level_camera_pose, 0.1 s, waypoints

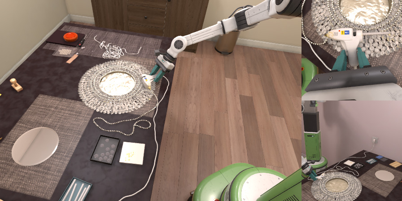R 53 748 840, -53 81 -26, -53 -8 84, 35. Camera 1496, 3 75 66, 100 -4 0
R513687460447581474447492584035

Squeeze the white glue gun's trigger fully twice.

R513687460447581474447492584056
